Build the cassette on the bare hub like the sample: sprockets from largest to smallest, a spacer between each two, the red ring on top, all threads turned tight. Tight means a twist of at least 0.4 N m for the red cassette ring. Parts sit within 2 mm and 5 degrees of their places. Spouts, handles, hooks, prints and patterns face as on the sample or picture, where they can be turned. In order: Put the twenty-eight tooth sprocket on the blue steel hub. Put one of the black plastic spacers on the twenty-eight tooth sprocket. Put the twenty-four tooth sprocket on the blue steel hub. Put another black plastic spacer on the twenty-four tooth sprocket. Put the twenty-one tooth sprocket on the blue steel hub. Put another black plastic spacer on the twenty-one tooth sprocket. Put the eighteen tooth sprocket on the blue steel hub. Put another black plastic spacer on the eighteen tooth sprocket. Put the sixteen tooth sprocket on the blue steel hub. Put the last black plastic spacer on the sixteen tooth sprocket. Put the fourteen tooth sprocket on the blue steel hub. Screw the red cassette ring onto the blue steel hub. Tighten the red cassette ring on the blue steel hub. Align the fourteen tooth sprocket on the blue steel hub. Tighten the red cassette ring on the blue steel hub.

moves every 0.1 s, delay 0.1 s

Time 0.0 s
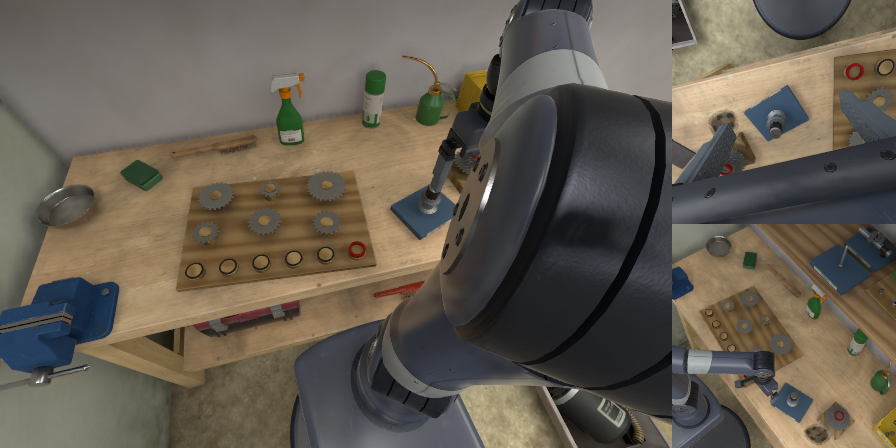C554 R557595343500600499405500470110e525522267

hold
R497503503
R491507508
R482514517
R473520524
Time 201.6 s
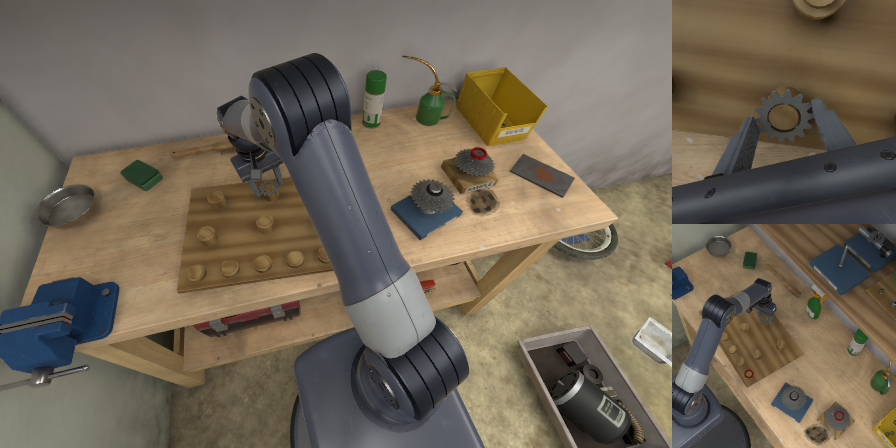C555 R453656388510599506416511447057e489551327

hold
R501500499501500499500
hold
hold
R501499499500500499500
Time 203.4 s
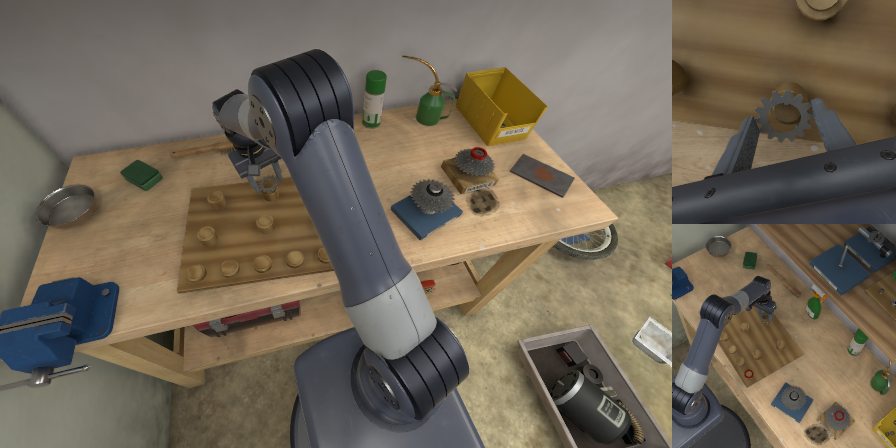C555 R455650388511599507416513447057e491548324

R538485495
R547490494499500501500
R552492493499500501500
R553492493499501502500
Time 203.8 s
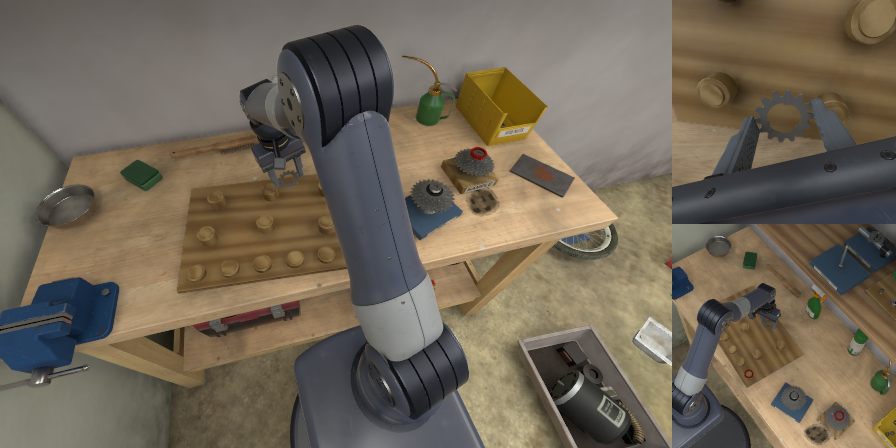C555 R474645386509599506415511448057e502540320

R552492493499501502500
R553492493499501501500
R553492493499501501500
R552492493499501501500
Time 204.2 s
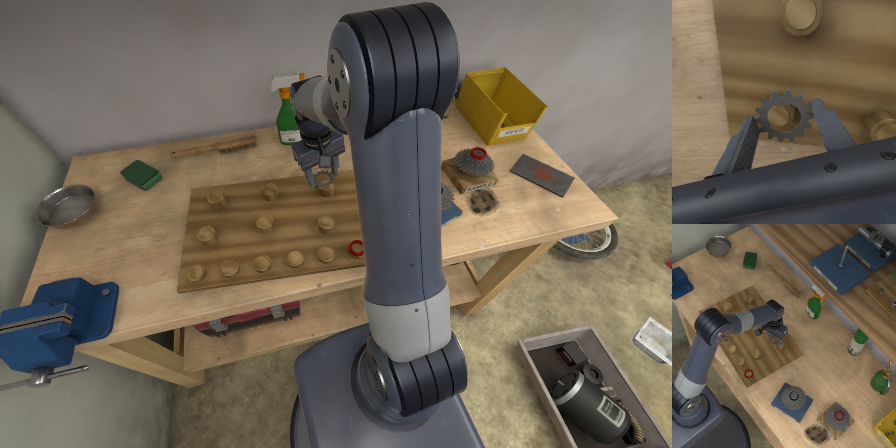C555 R496641383506600504414508449057e513534315

R553492493499501502500
R552493493498501502500
R553492493
R552492493499500501500
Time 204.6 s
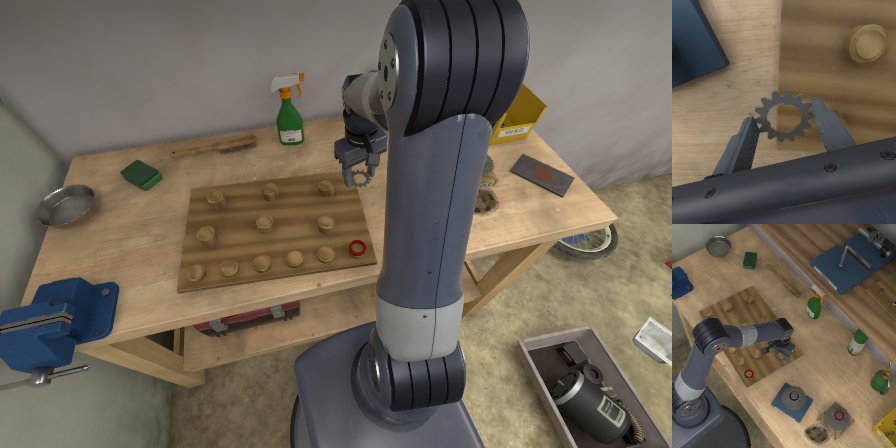C554 R521637383503600502413504451057e525530313

R552492492
R553493493499501501500
R552492493499501501500
R552493494499501501500
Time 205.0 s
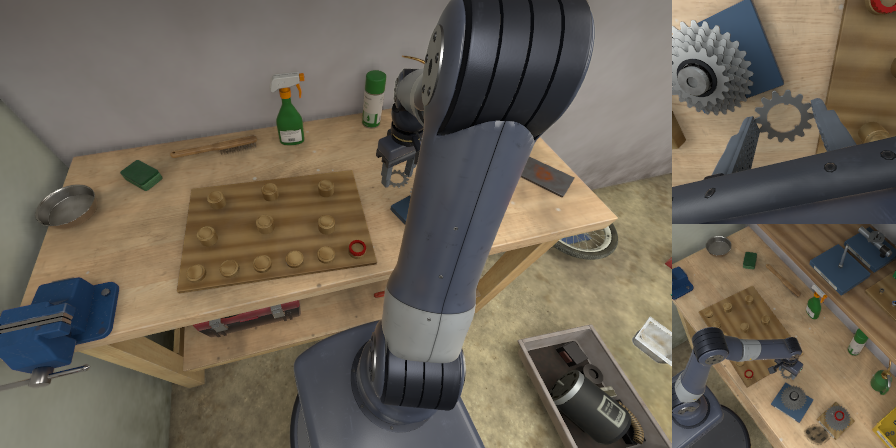C554 R544634380501600501413501451057e533529310

R549496494
R543502494
R527508496500500500500
R513512498
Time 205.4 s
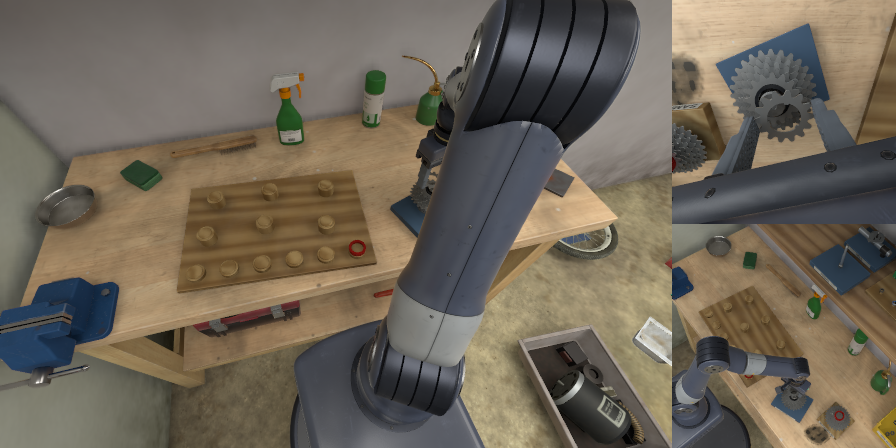C554 R561635378500600500412500452057e540529311

R505508500
R501503499
hold
hold
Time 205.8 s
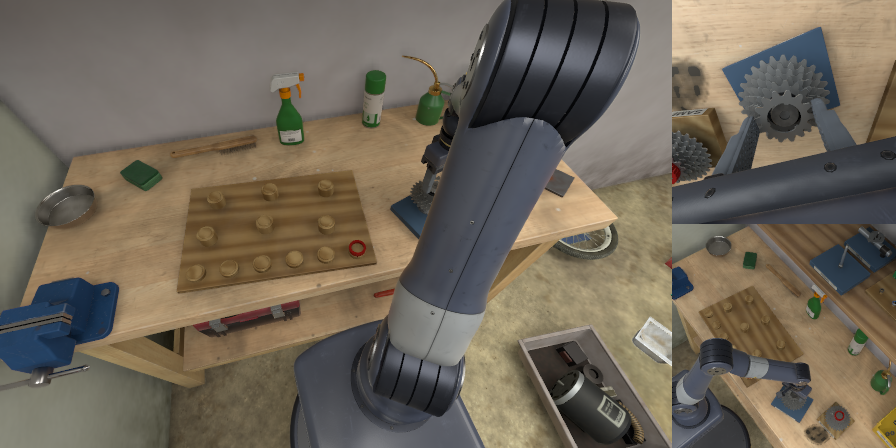C554 R562637378500600500412500452057e540530312

R500499500
hold
hold
R500500501
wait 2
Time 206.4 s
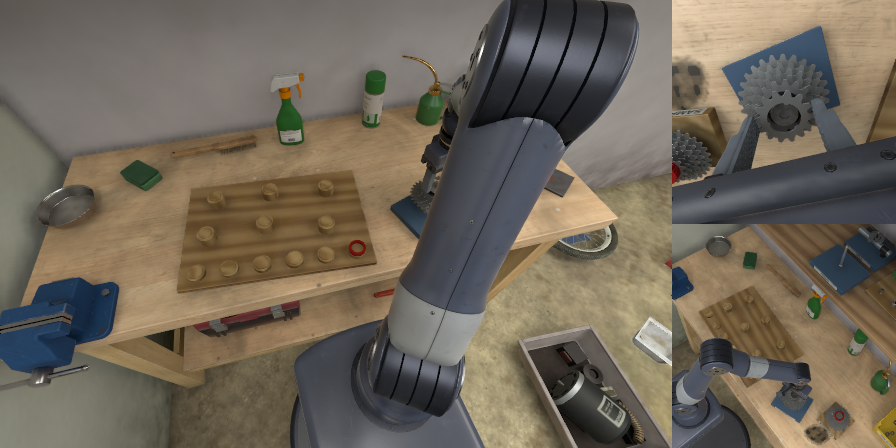C554 R562637378500600500412500452057e541530312

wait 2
R500500499
R500502499
R500504499
R500505500
R500505500
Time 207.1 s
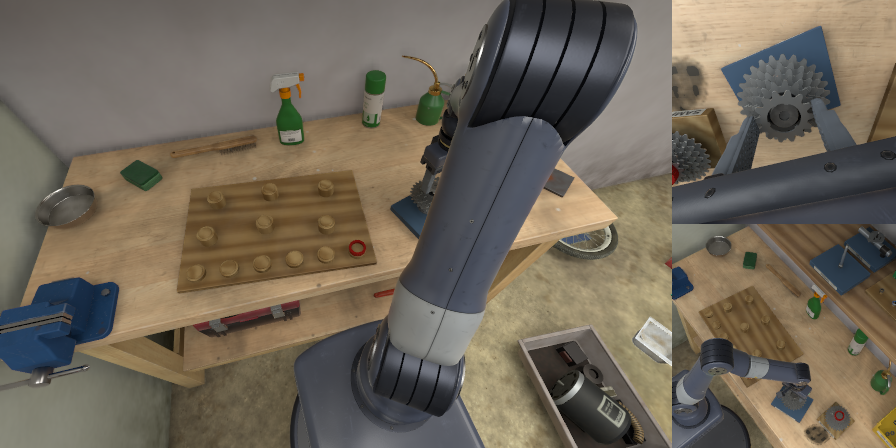C554 R562639378500600500412500452057e541531313

R500505499
R500505499
R500505499
hold
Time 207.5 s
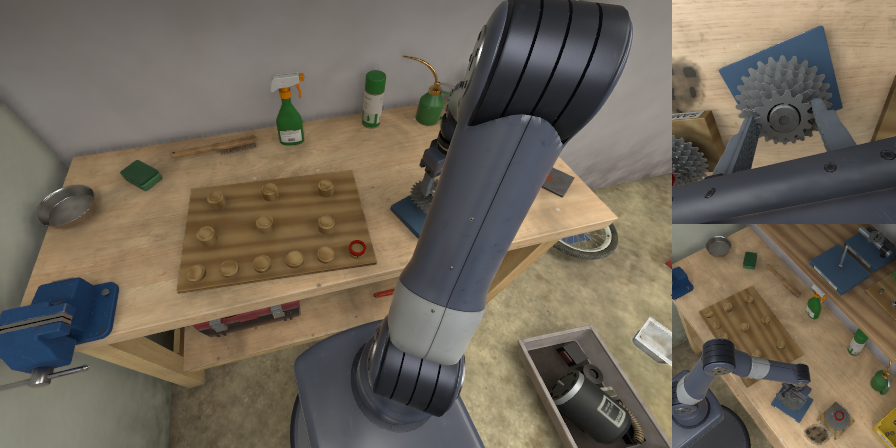C554 R562641378500600500412500452057e541531314

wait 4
R500500499
hold
hold
R500500499500500500511
hold
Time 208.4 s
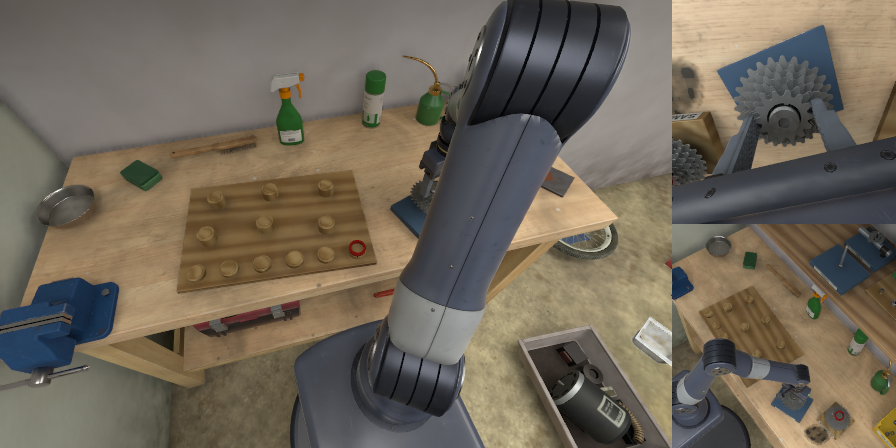C554 R562642378500600500412500452057e541531314

hold
hold
R500495499500499500500
R500487499500497500500
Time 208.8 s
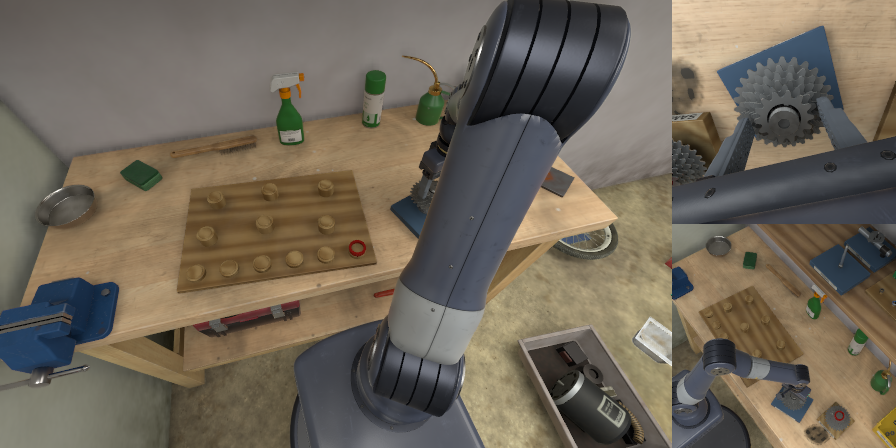C554 R562641378500600500412500452068e541531314

R497481497500495500484
R492480494500493500500
R484487489500491500500
R475499482500487500500
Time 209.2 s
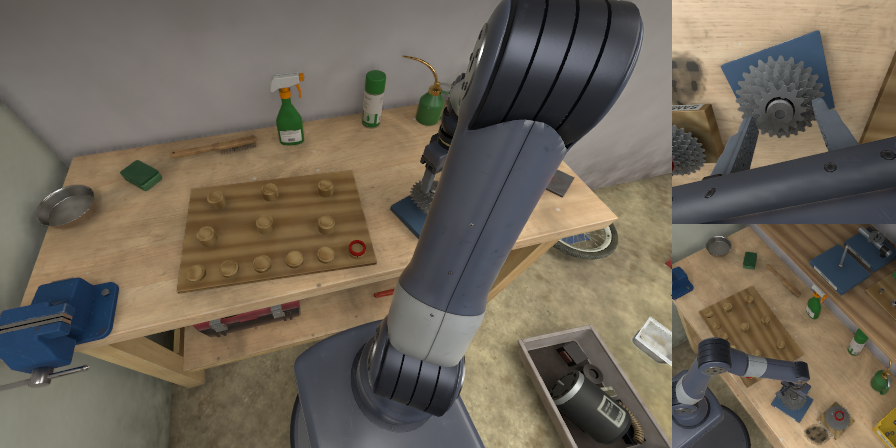C554 R560634376500600500417500444052e538528308

R469507478500484500500
R469509478500483500500
R469509478500483500500
R469509479500483500500
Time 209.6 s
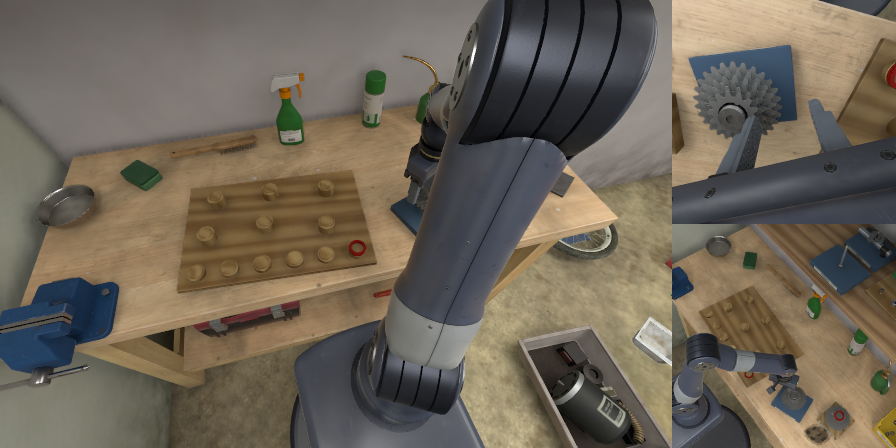C554 R547637368500600500432500426052e533525302

R469509478500482500500
R469509478500482500500
R467510477500482501500
R465510476500482501500
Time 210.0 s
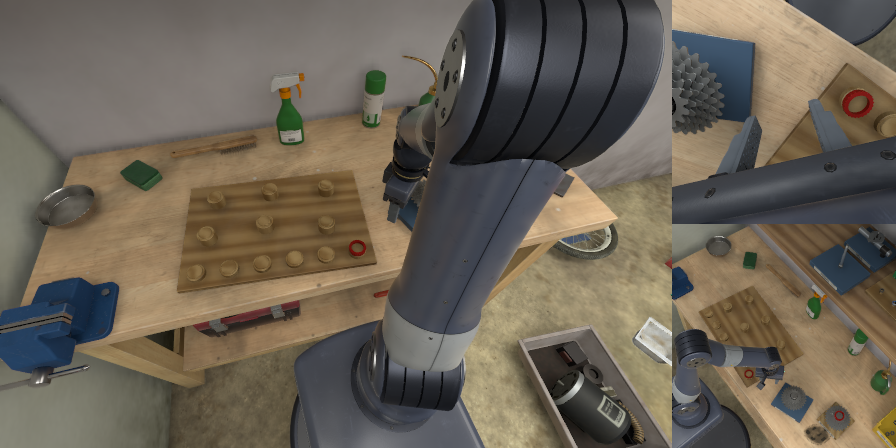C554 R533641358501600500454501411052e529524296

R464512475499484500500
R463515474499486500500
R471517479500490501500
R483517488
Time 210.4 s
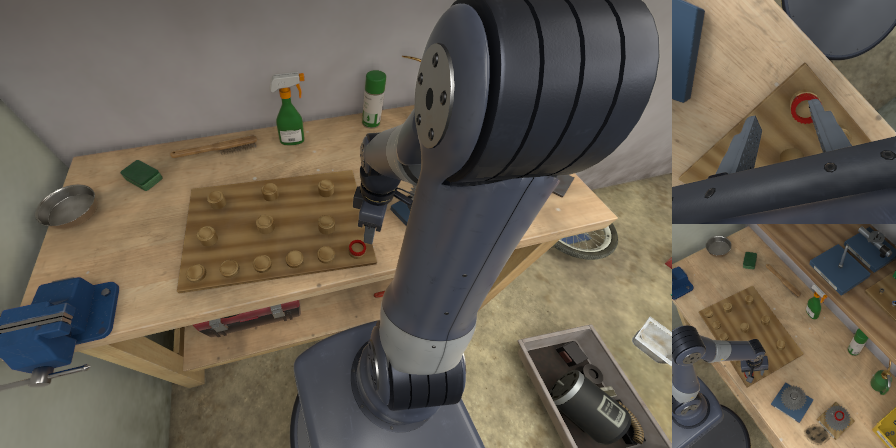C554 R518647347501600500476500403052e525523294

R493513495
R498506498
hold
hold
